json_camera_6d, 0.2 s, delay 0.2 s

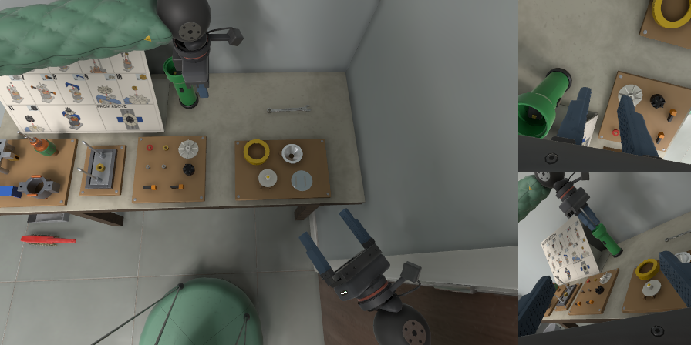R 132 105 551, -52 -79 32, 77 -28 57, 110. L -131 -206 676, -3 30 95, 5 95 -30, 30. Camera 789, 2 -31 -95
{"right": {"position": [0.132, 0.105, 0.551], "rotation": [0.358, -0.547, -0.757, 0.772, -0.283, 0.569], "gripper": 0.110}, "left": {"position": [-0.131, -0.206, 0.676], "rotation": [0.998, -0.043, 0.044, 0.054, 0.953, -0.298], "gripper": 0.030}}

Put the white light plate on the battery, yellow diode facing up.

{"right": {"position": [0.131, 0.105, 0.551], "rotation": [0.356, -0.546, -0.758, 0.773, -0.283, 0.567], "gripper": 0.110}, "left": {"position": [-0.062, -0.116, 0.704], "rotation": [0.996, -0.069, 0.052, 0.081, 0.949, -0.305], "gripper": 0.030}}
